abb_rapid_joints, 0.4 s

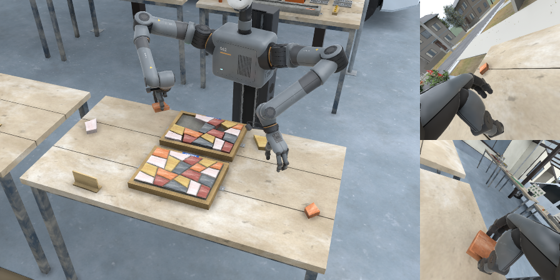R joints 93 81 -105 116 -85 102 -3, 372 -292 55, 0 0 -100, -62 -79 0, 51, tips 17 11 124, 26 79 125, 6 79 124, -13 42 57. L joints 109 92 -125 117 -117 73 -67, 474 374 40, -1 1 -100, -47 -88 0, 66, tips 17 -5 124, 27 -87 125, 6 -88 125, -13 -40 66. Torso joints 607. Base. Camera 1711 788 1190, -67 -40 -63, -51 86 0
T_ROB_R: MoveAbsJ [92.9,81.4,-105.3,116.3,-85.0,101.6,-3.1], vmax, fine, tool0;
T_ROB_R: g_MoveTo 51.2;
T_ROB_R: Set_thumb [16.7,11.0,123.5];
T_ROB_R: Set_index [26.5,78.8,124.7];
T_ROB_R: Set_middle [5.6,78.7,124.5];
T_ROB_R: Set_ring [-13.5,42.1,56.7];
T_ROB_L: MoveAbsJ [109.2,91.7,-125.1,116.9,-117.1,73.1,-67.2], vmax, fine, tool0;
T_ROB_L: g_MoveTo 65.8;
T_ROB_L: Set_thumb [17.0,-5.3,123.7];
T_ROB_L: Set_index [27.2,-87.1,124.7];
T_ROB_L: Set_middle [5.6,-88.0,125.0];
T_ROB_L: Set_ring [-13.1,-40.4,66.4];
Set_torso [607.4];
Set_base [0.0,0.0,0.0];

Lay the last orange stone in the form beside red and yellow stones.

T_ROB_R: MoveAbsJ [90.8,73.8,-102.6,113.2,-72.8,99.7,16.8], vmax, fine, tool0;
T_ROB_R: g_MoveTo 36.2;
T_ROB_R: Set_thumb [17.8,27.6,121.8];
T_ROB_R: Set_index [25.5,71.0,123.9];
T_ROB_R: Set_middle [5.6,69.8,122.6];
T_ROB_R: Set_ring [-13.2,41.3,57.1];
T_ROB_L: MoveAbsJ [102.7,94.9,-121.4,101.5,-115.5,62.1,-85.0], vmax, fine, tool0;
T_ROB_L: g_MoveTo 66.2;
T_ROB_L: Set_thumb [17.1,-5.4,123.7];
T_ROB_L: Set_index [27.6,-87.3,124.8];
T_ROB_L: Set_middle [5.6,-88.2,125.1];
T_ROB_L: Set_ring [-13.3,-40.5,65.7];
